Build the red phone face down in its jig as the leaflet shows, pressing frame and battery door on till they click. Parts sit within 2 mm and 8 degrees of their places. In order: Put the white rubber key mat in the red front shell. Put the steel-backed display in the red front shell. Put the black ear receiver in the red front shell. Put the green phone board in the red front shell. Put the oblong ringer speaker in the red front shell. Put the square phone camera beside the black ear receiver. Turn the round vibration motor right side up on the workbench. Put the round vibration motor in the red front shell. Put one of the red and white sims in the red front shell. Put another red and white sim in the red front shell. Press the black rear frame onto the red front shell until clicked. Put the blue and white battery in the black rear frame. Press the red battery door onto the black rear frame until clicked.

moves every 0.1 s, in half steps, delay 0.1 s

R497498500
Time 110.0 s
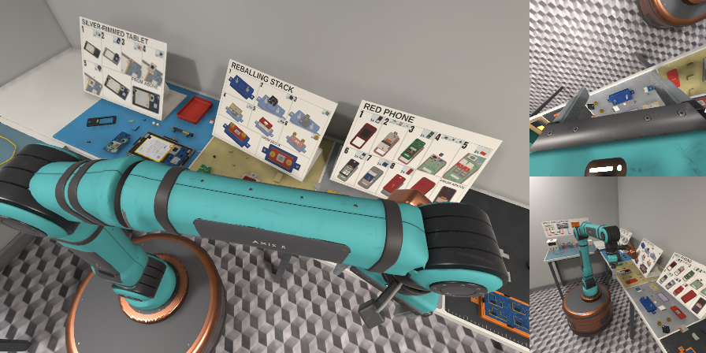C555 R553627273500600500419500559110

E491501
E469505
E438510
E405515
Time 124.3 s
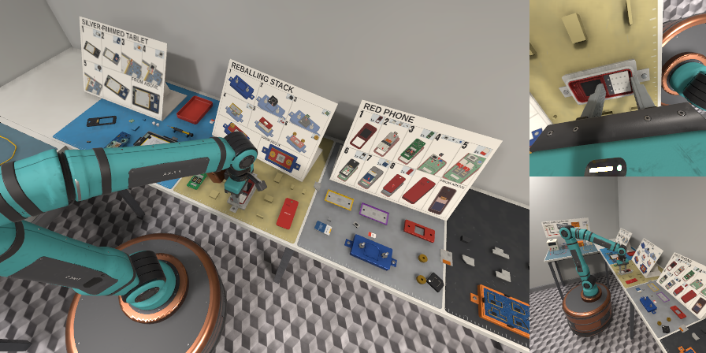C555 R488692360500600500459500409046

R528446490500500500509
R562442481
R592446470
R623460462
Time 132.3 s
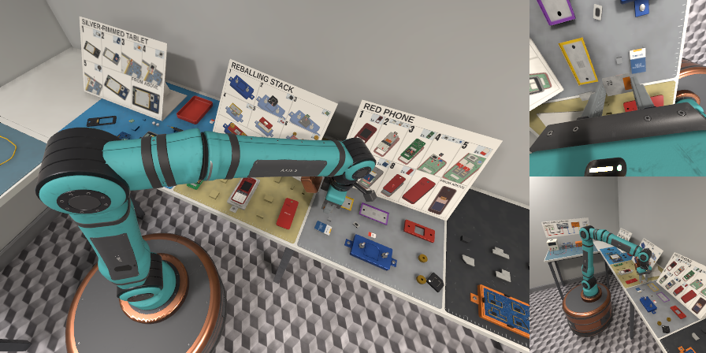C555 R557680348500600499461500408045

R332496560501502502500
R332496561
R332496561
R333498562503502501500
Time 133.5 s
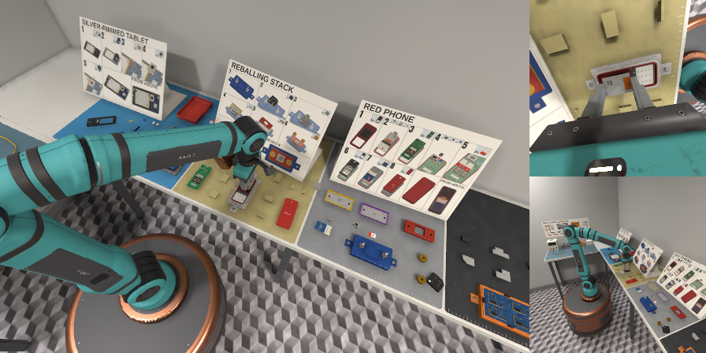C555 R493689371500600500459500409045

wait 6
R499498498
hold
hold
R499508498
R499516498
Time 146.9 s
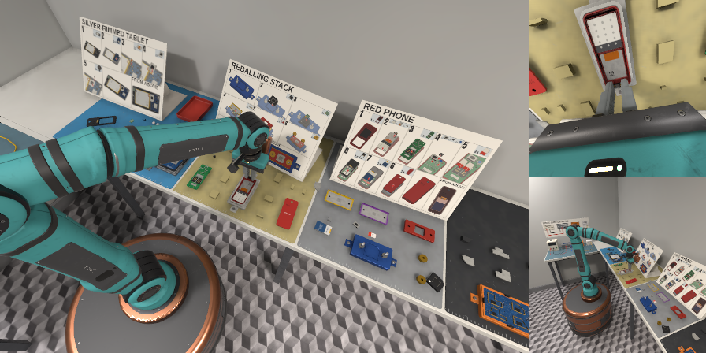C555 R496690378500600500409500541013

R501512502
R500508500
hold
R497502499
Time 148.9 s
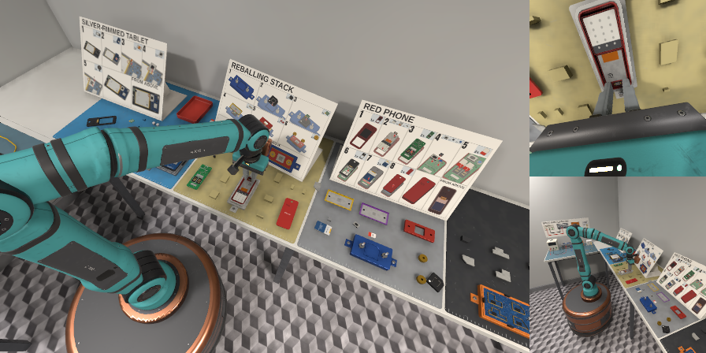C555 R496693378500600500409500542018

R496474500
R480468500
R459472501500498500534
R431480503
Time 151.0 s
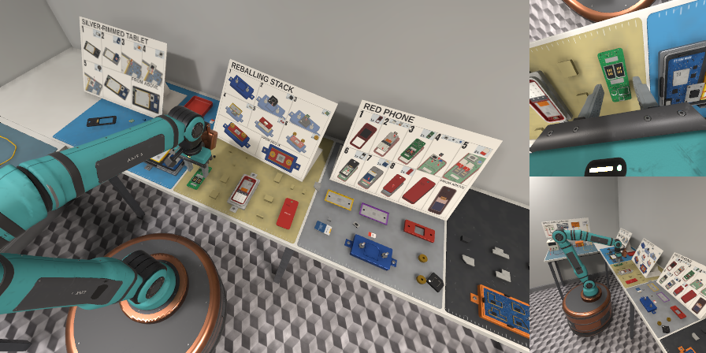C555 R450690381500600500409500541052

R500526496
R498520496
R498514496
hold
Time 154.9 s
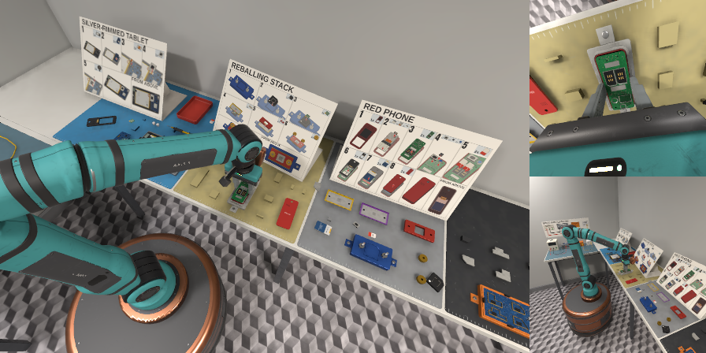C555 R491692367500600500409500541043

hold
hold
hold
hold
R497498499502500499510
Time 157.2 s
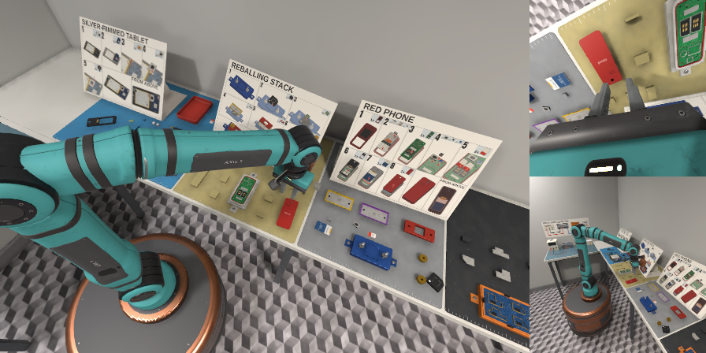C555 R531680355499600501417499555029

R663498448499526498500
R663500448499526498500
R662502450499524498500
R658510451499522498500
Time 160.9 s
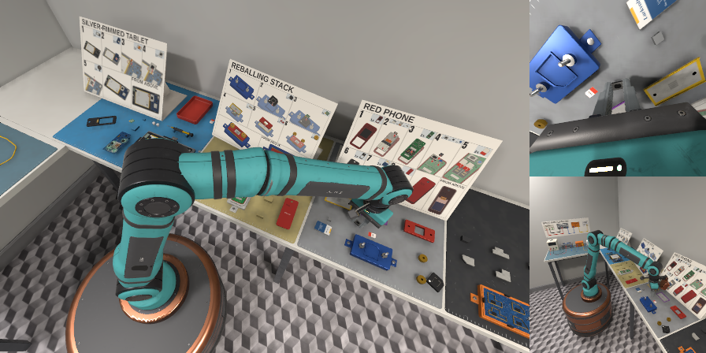C555 R587693338500600500434500575019

R417428531500492500500
R386442544500488500500
R362458550500484500500
R346476558500480500500
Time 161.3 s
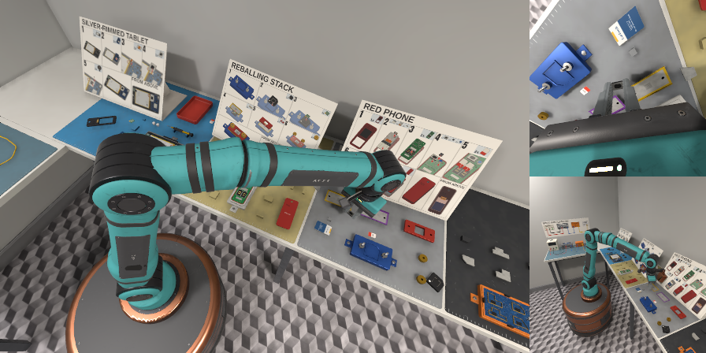C555 R576683342500600500431500573019

R338488559501478501500
R336494560501476501500
R335496562501474501500
R334498561501474502500
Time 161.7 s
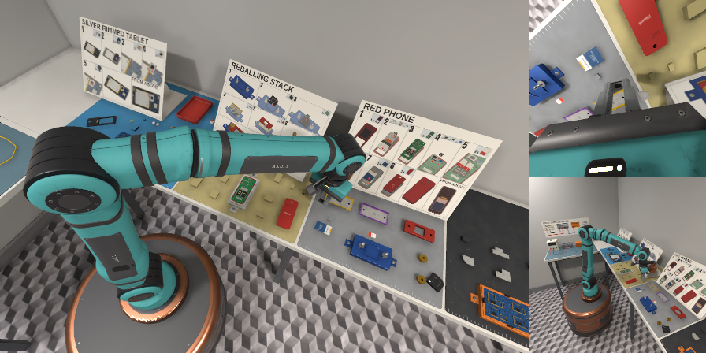C555 R552680351501600500424501565019

R335498561501474502500
R334498561501476502500
R334500561501476502500
R338506561501478502500
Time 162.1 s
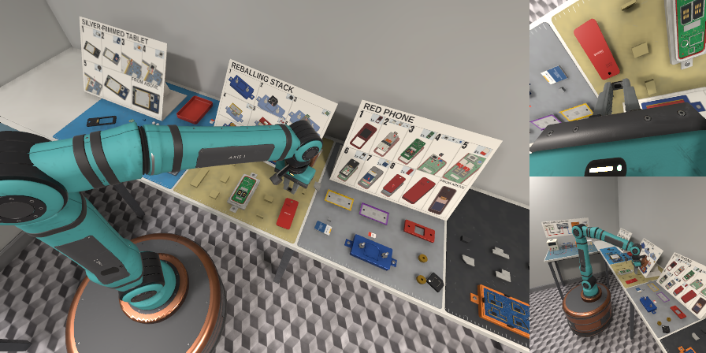C555 R526680361501600500415501553019

R344516559501480502500
R367532549501484502500
R394546538
R426548527501494502500
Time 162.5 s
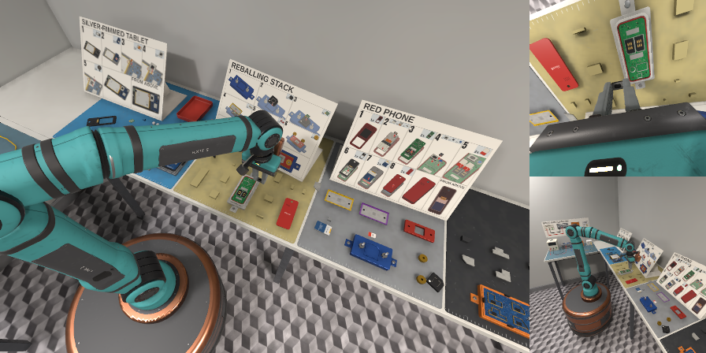C555 R502682370501600500410501543019

R453542517
R476528509
hold
hold
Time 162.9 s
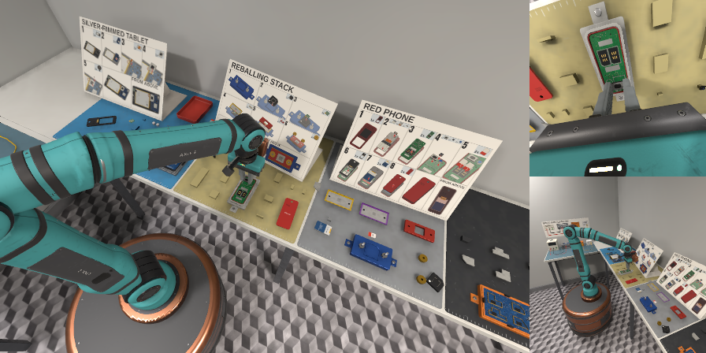C555 R493689374500600500409500541019

R497500499
hold
hold
R497506499
R497512499
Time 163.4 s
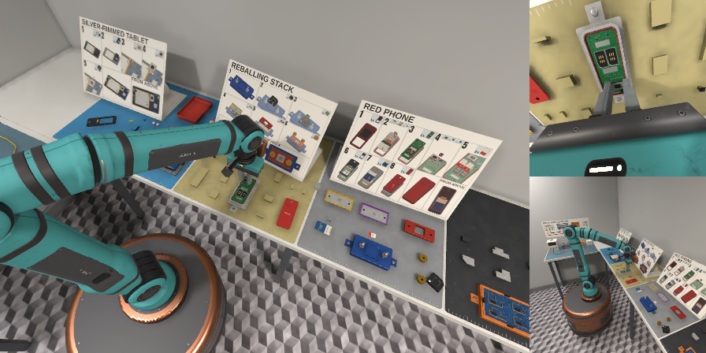C555 R492690374500600500409500541019

R497514499
R499512498
R499508498
hold
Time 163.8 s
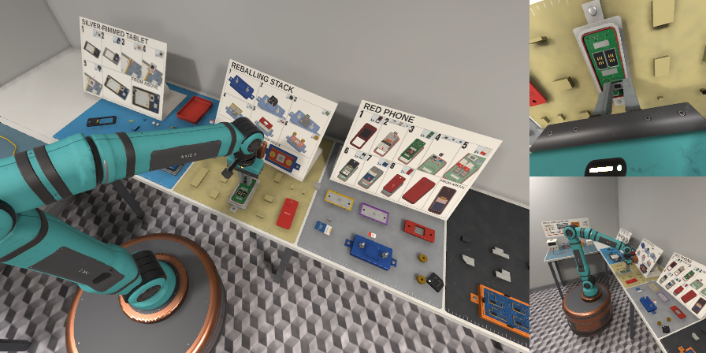C555 R492692374500600500409500541019

R499502498
hold
hold
hold
R497498499500498500510
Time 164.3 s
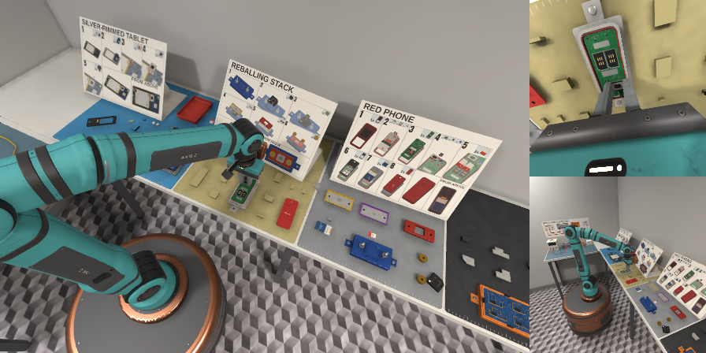C555 R492693374500600500409500541019

R497498499500498500505
hold
hold
hold
hold
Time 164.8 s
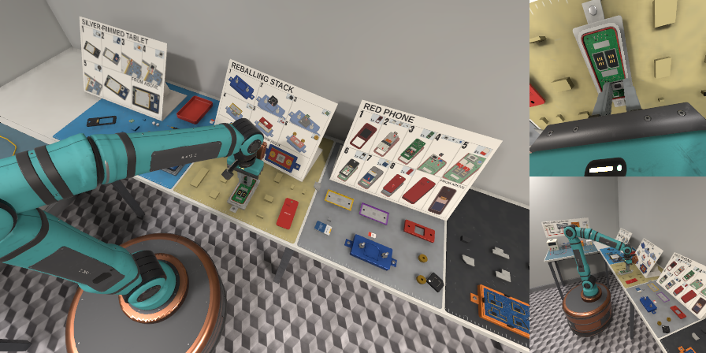C555 R492693374500600500408500540024

hold
hold
R499486498
R496474502
R486468513
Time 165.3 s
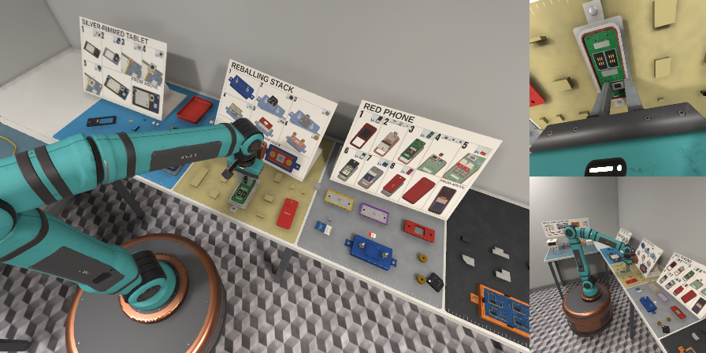C555 R492692374500600500408500540024

R472472525500502500493
R454480544
R438486562
R421492579
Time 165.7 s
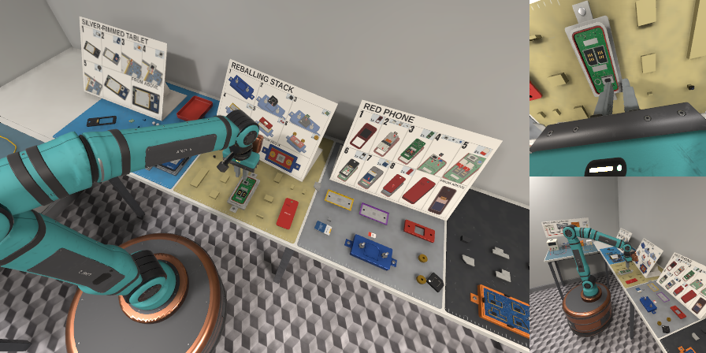C555 R487688379500600500409500541017

R410496588
R404498594
R406500593
R414500582
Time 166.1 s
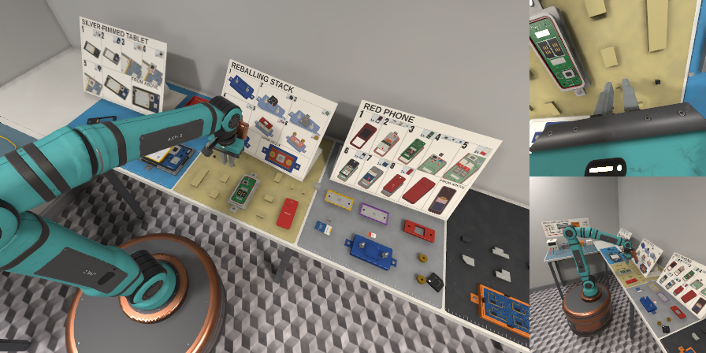C555 R474688392500600499409500541017

R426502570
R443504554
R460504538
R477504521
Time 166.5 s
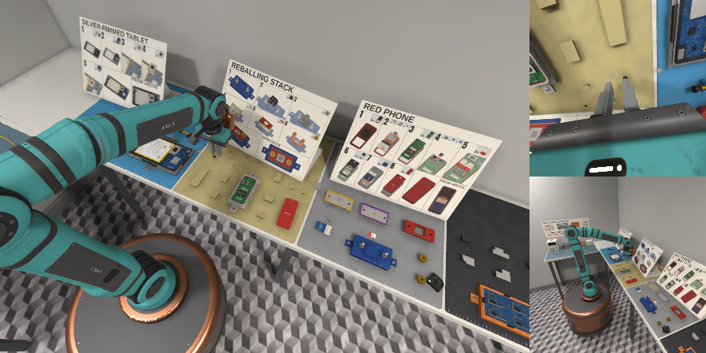C555 R463688403500600499409500541017

hold
R495500502
hold
hold
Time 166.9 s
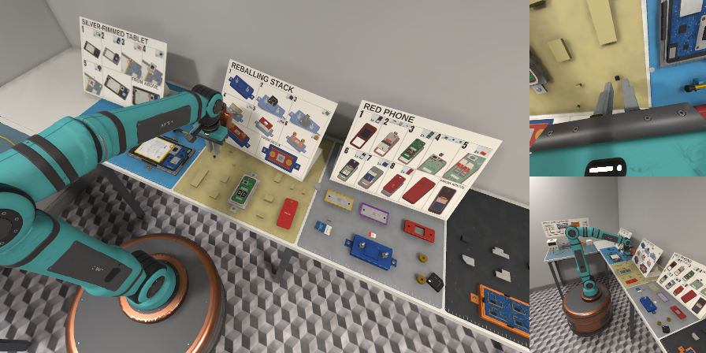C555 R461689405500600500409500541017

hold
R499510498
R500522500
R500528500
R500526500
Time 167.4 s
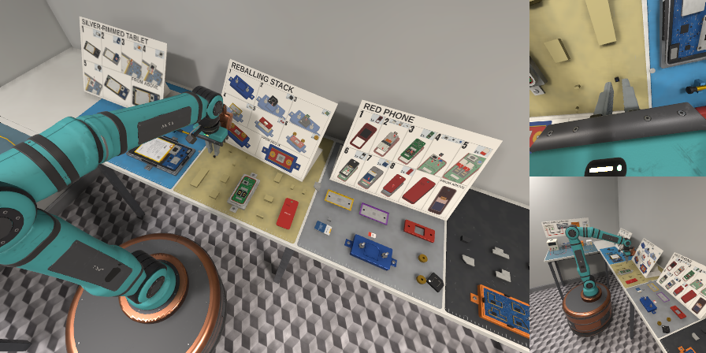C555 R461691405500600500409500541017

R499520498
R499512498
R499506498
R499502498
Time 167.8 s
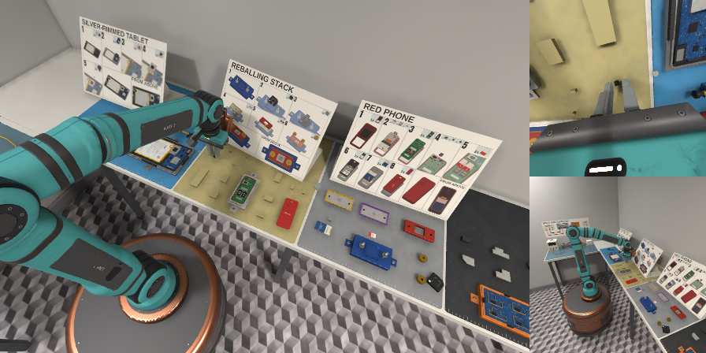C555 R461694406500600500409500541017

hold
R499500498502498499490
hold
hold
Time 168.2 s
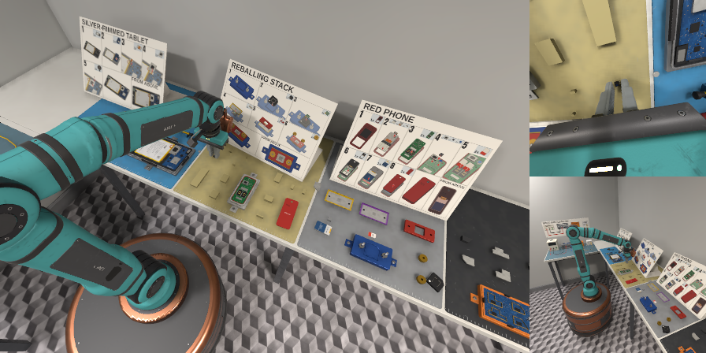C555 R461695405500600500409500540008

R499498498500500500500
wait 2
R499492498
R499486498
R499476498
R501468497
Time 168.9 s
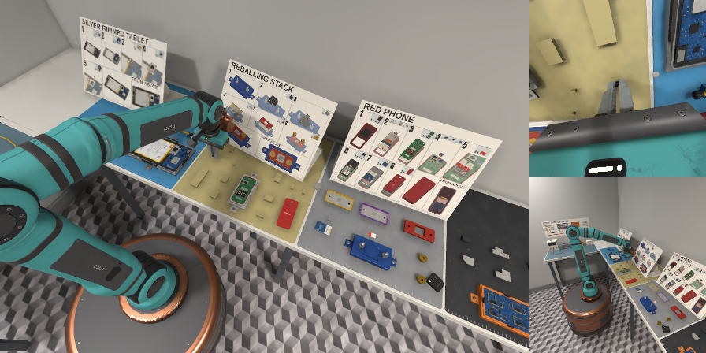C555 R461694405500600500408500540008

R512466488
R527470477
R550476460
R570484445
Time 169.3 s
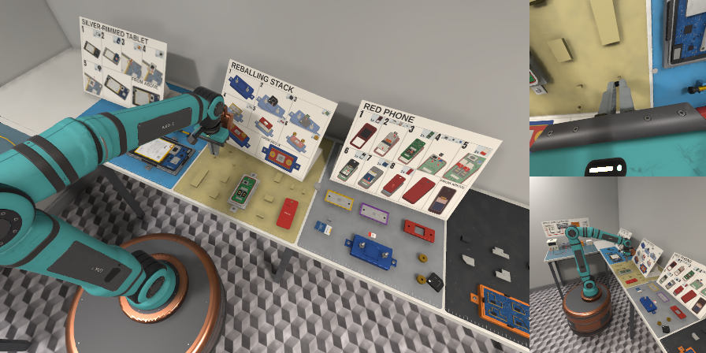C555 R463690404500600500409500540008

R587488429
R600494419
R606496414
R604498415
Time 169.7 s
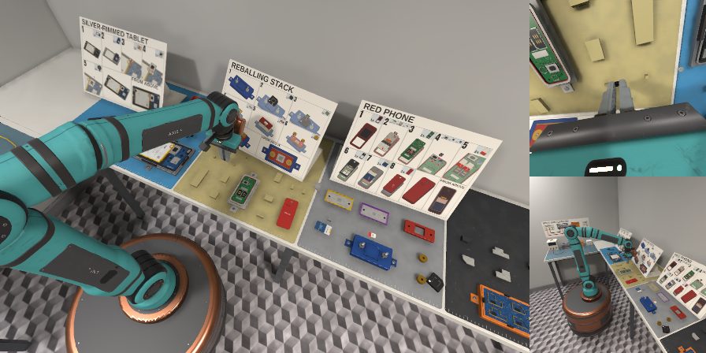C555 R475688395499600500409499540008

R595502423
R580504434
R561508451
R541510464
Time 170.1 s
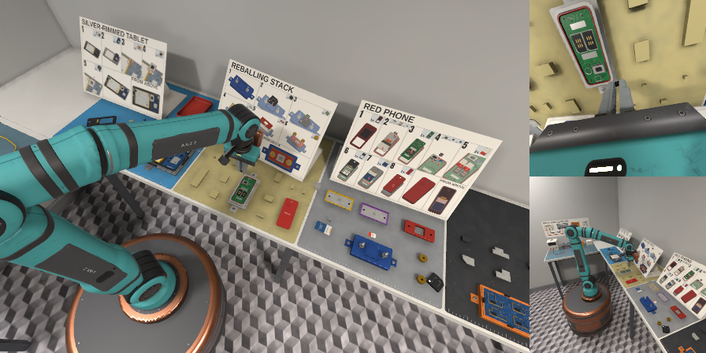C555 R490688383499600501409499540008

R523508479
hold
R503500497499502498500
hold
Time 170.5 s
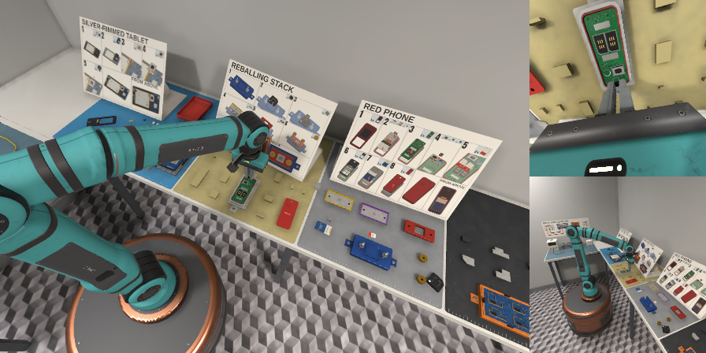C555 R496690378499600500408499540008

hold
R499498498
R499500498
R499506498500498500500
R499512498
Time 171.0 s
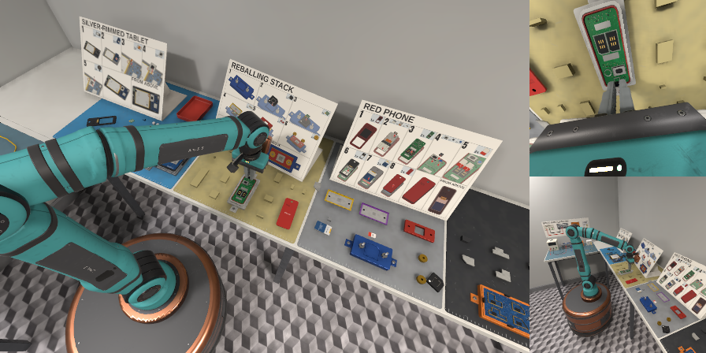C555 R496690378500600500409500541008

R499514498500496500500
R499512498
R497508499
hold
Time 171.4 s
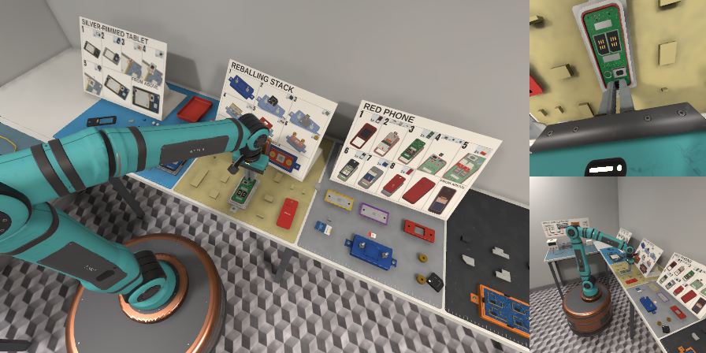C555 R496692378500600500408500540008

R497502499
hold
hold
hold
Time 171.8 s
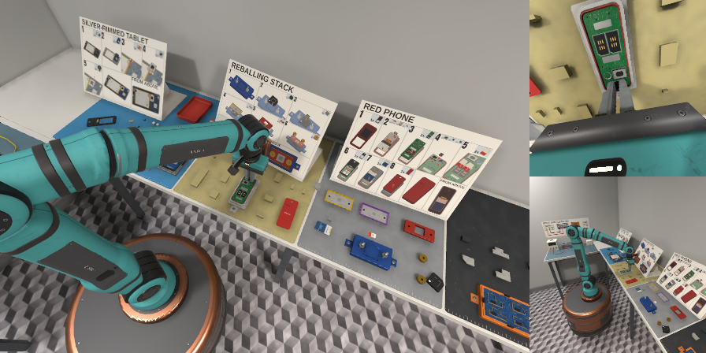C555 R496693378500600500408500539008

R499498498500500500504
hold
hold
hold
